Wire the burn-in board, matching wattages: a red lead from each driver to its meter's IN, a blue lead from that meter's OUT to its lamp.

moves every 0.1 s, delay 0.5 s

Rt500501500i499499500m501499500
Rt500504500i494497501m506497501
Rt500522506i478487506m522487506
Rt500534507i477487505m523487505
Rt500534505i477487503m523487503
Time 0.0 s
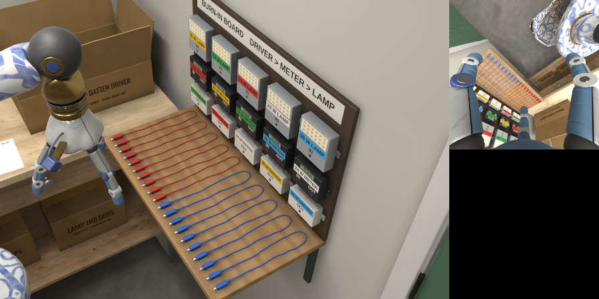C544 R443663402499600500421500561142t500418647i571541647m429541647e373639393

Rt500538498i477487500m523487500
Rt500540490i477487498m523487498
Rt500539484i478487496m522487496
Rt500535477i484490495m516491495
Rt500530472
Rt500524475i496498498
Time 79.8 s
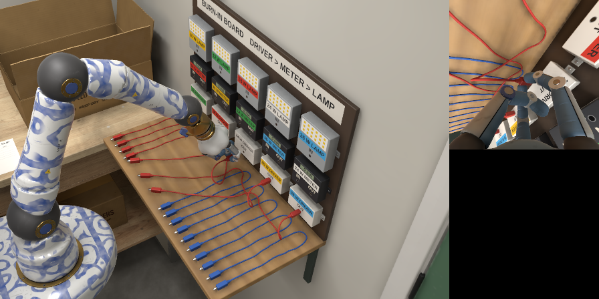C544 R507747503542587527573450547018t500528600i511502644m488503643e425644451

R506501506490500493500
R506501505497500498500
R506501502508500505500
R507500499515500509500
R506499499515500508500
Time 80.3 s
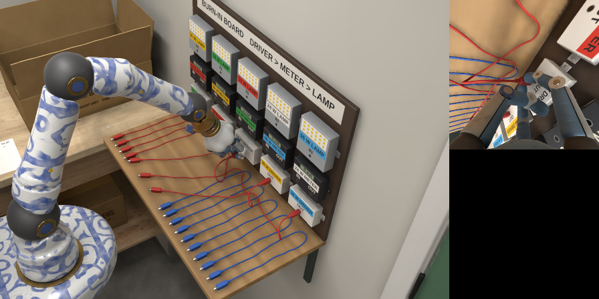C544 R512747506543586526574450545018t500528600i511502643m488503643e427646454

R504500501505500502500
R502500503493499496500
R500500504492499495500
R501500503496500497500
hold
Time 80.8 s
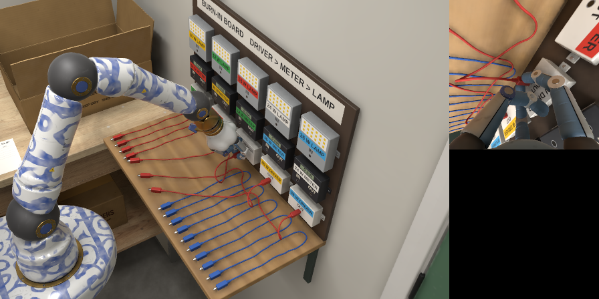C544 R513747507542587528575450543018t500528600i510498642m488499642e430647454

hold
Rt500499499i504504500m496503499
Rt500499498i506503499m494504499
Ri506504499m494504499
R501501500i506504499m494504499
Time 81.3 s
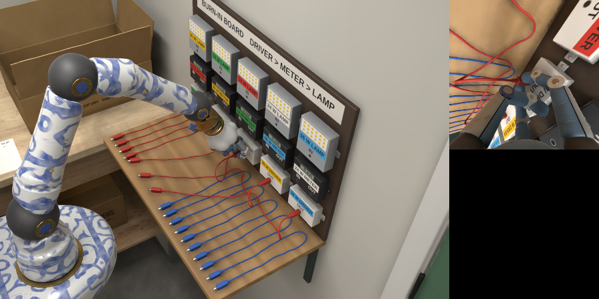C544 R513746507543586526574450545018t500528600i510498642m488499642e429647455

Rt500500501i506507504m496506503
Ri501506504m502505503
Rt500501502i497504503m505503503
Rt500501502i494504502m503501502
Rt500501502i491505501m500501502
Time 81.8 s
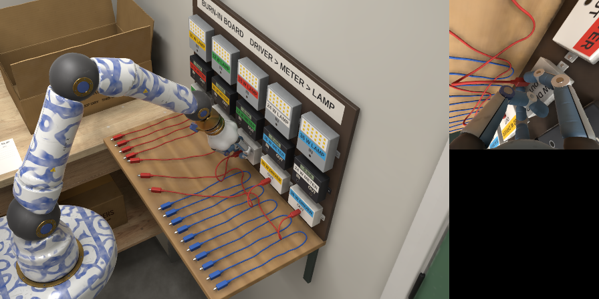C544 R514747508543586526574450545023t500527599i515501641m483502641e429647455

Ri492506501
Rt500500501i496507502m500501501
Ri502508503
Ri508509503
R498496497498497502500i510507502
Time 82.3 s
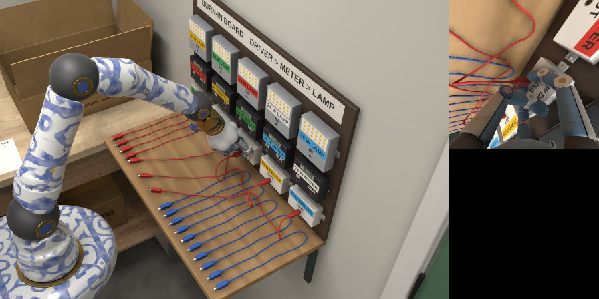C544 R514747507543586526574449545027t500528600i517506644m483508644e429647455

R495490495494491503500i509504501
R493486494490480499500i509501500
R492485493486469493500i502497499
R491487492481459487500i497497499
R490490492478452484500i495498500
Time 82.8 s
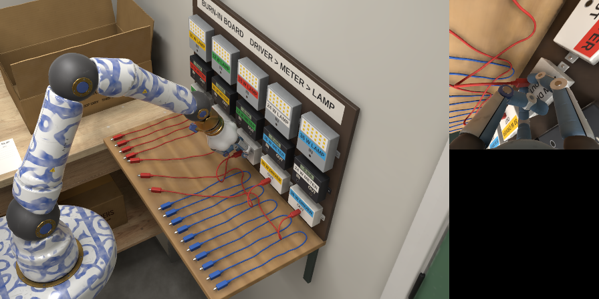C544 R513747507543586526574449545026t500528602i512509646m483509646e429647455

R491494493476448483500m501500501
R494497494476446483500
R497498496475447483500i498500500
R499499498475448483500
R500500501475447482500
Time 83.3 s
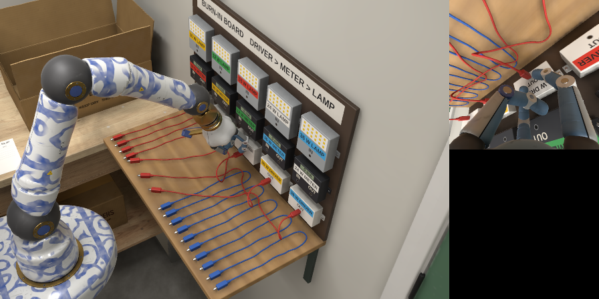C544 R510741504540588526543458580032t500528602i521511647m483509646e427644449

R502501501474447482500
R503502502474448481500
R504504504474449481500e506502499
R504508505475451482500e509503500
R504511505477454483500e511505500
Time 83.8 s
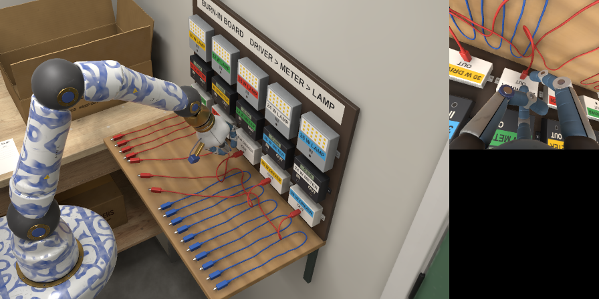C544 R507739502542587527448499585028t500528602i517510647m484509647e425642442

R504513504481462486500
R504514504485472489500
R503510503491484494500
hold
hold
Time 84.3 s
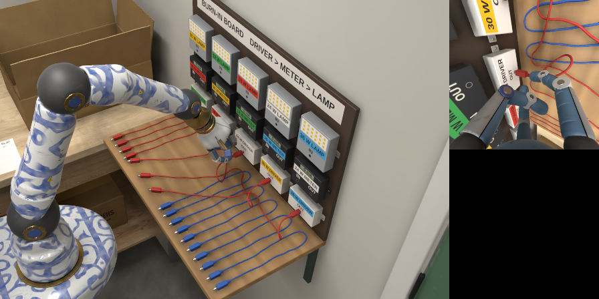C544 R509741503545585528411546501028t500528602i516510647m484509647e429643440

hold
R500499500
hold
hold
hold
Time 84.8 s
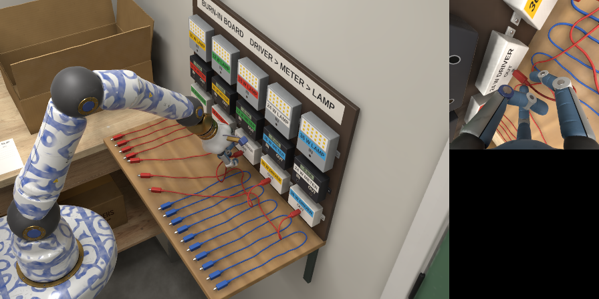C544 R510746505546584529430554454028t500528602i516510647m484509647e434646441

Ri489493496m512493495
Ri486492493m514492493
Ri487492492m514492492
R500499501i487493491m514493491
Ri486494491
Rm513495492
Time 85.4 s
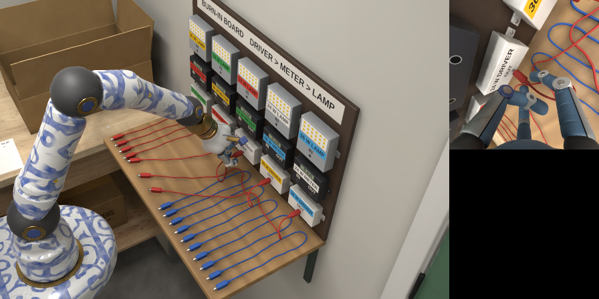C544 R510746505546584529429554454028t500528602i516510647m484509647e434646441

hold
Rt500500498
Rt500499497m513496493
hold
hold
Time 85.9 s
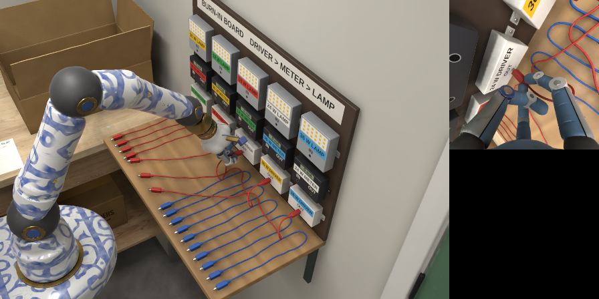C544 R510746505546584529429554454016t500528603i510504643m491503643e433646441

hold
R503500502
R505500503
R507500504501501499500
R509501505
R510501507t500501502
R511501507t500500499i489493493m510493494
R508501505m511493494
R504500502i488492493
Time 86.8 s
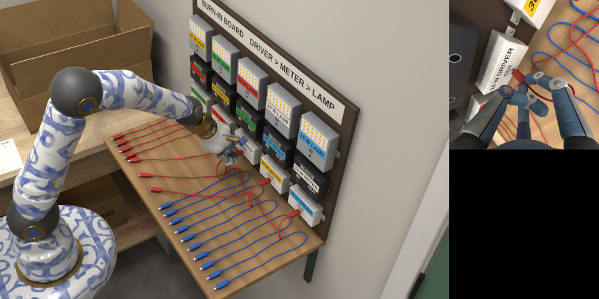C544 R510746505545584529429554454015t500527599i510504643m492503643e434646441

hold
Rt500500501
hold
hold
Rt500501502i506504499m494504499
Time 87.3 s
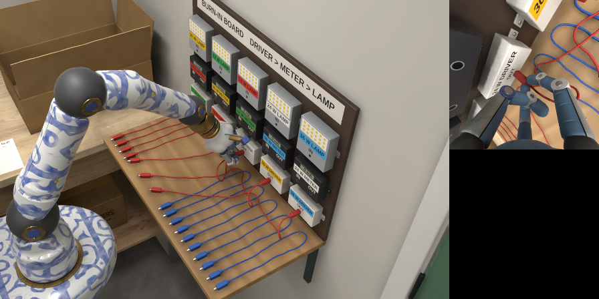C544 R512746506546584529429554455019t500527599i510508644m491508644e435647442

hold
Ri507503499m493503499
Rt500500498i508502499m493502498
Rt500499498i503500502m495501502
Ri499498503m499499503
Ri496497502m503497502
Ri498498502m502498502
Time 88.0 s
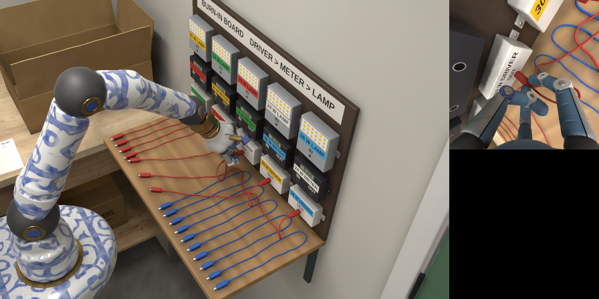C544 R513746507546584530429555455025t500528601i513511643m488510643e435647442

Rt500501501
hold
Rt500501502
Rt500500502
R499498500
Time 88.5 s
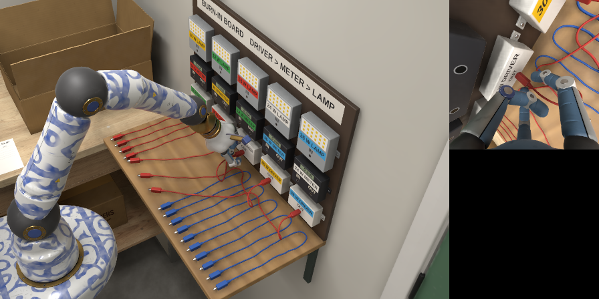C544 R513746507546583530429555455031t500527599i518511645m482511645e436647442

R496492498t500500501
R491485496500500501500
R479479497498500503500
R467477501496499506500
R453481508494499510500
R444487514491500514500
R440494519489500518500m500500501
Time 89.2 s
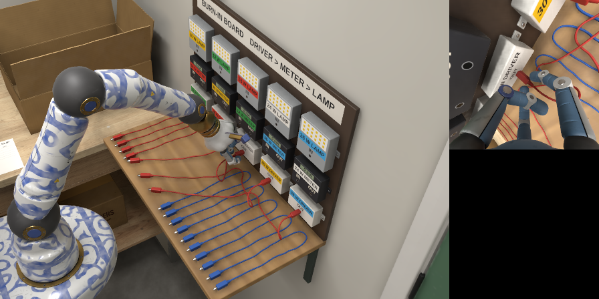C544 R512745507546583530429555455029t500528602i517510646m483510646e434646442

R439498522488500520500
R440502522488500520500
R440504522488500520500
R440508522488500520500
R440511521488499521500
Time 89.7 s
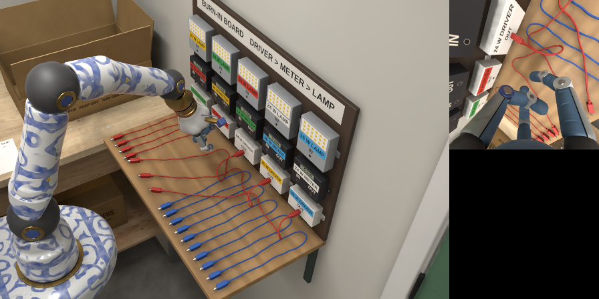C544 R490735509533592521422539451029t500528602i517510646m483510646e424642438

R440515520488499521500
R442518518488500520500
R450520513488500519500
R460522508489500518500
R474520503491500515500
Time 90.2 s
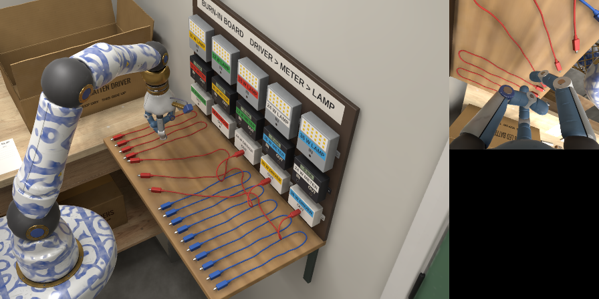C544 R458737519501600500416501446029t500528603i517510646m483510647e428645447

R484517500494500511500
R493510498497500506500
R498503499499500503500
R500500500
R500500500
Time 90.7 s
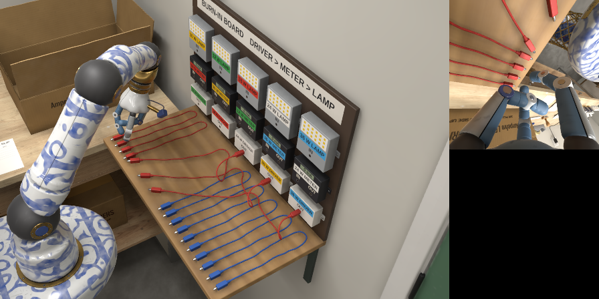C544 R432747525469593480422463450029t500528602i517510646m483510647e439655462

R501502500
R506510503
R510520506
R510522506
R507518503
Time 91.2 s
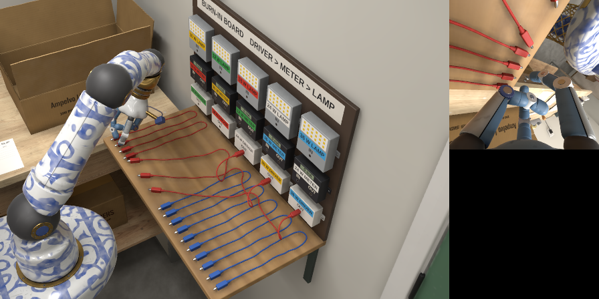C544 R429750524462589476425455452029t500528602i517510646m483510647e443660466

R504512501
R502509501
hold
hold
hold
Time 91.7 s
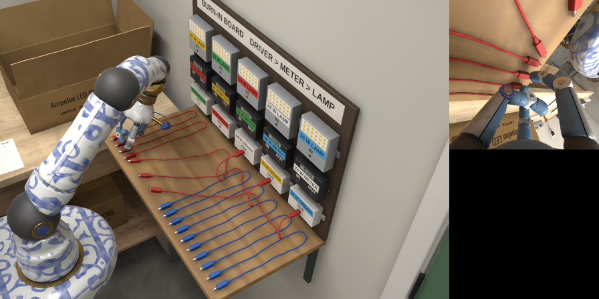C544 R432757526462589476425454452029t500528603i517510646m483510647e446665469

Ri494496501m507496500
Ri487492493m513492493
Ri487492493m513492493
Ri487493492m513493492
Ri485496492m515496492
Ri484499492m515498492
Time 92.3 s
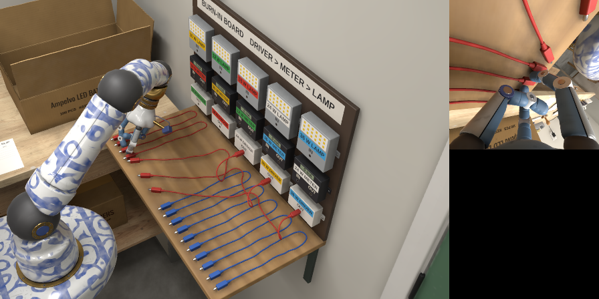C544 R433760527462589476425455452029t500528603i517510646m483510647e447667470

Rt500500498
Rt500499497
hold
hold
hold
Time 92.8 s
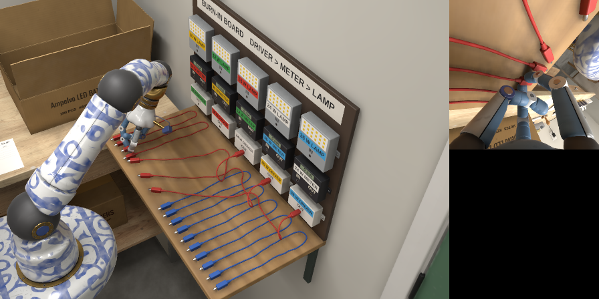C544 R433760527462589476425455452019t500528603i512502644m489502644e447667470

hold
R500493500499502499500
R502486499499505497500
R505477499497513493500
R510471498496522489500
R515470498495533484500
R520474497494542481500
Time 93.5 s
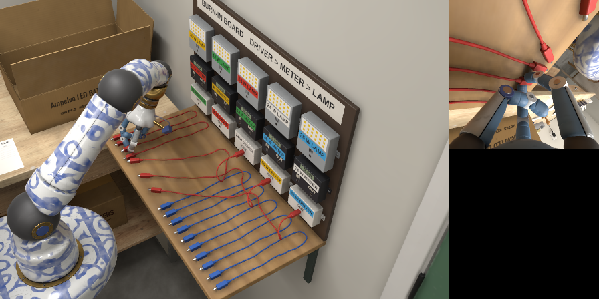C544 R433760527462589476425455452018t500527599i511503644m489502644e447667470

R524478497495547480500
R527482497498549481500
R530485497501549482500
R531489497503550483500
R532493498505550485500
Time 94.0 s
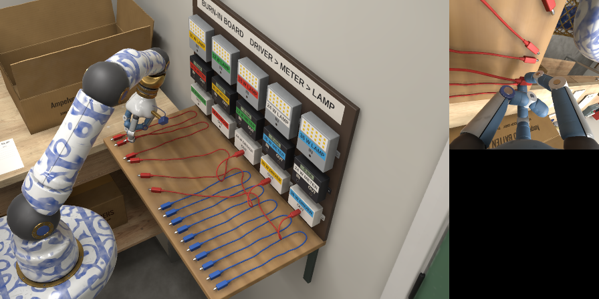C544 R436751526468593480411463473018t500527600i511503644m489502644e440658465

R532495498507550487500
R533497498510550488500
R533499499513550489500
R532502500516550491500
R533504501518549492500
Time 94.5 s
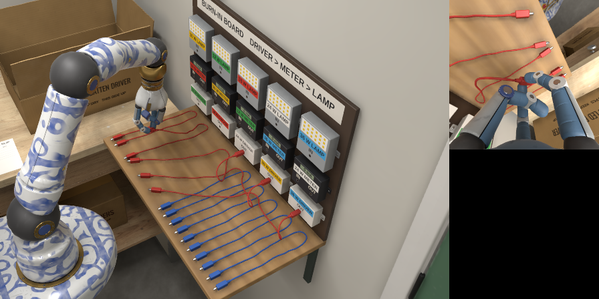C544 R453741525493600497422497562018t500527599i511503644m489502644e428648458

R532506502520549494500
R531508503522547495500
R530511505522541497500
R528513507520535498500
R521512506515525498500
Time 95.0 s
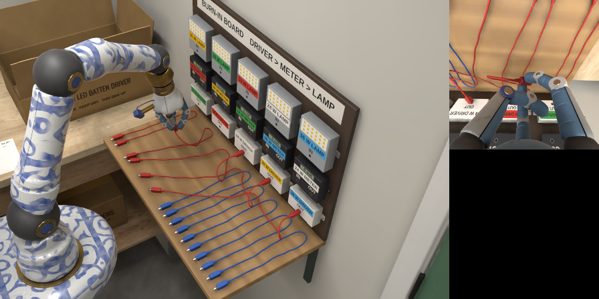C544 R470740525517598512499488599018t500527600i511503644m489502644e422645454

R512508505511516498500
R505504503506508499500
hold
hold
hold
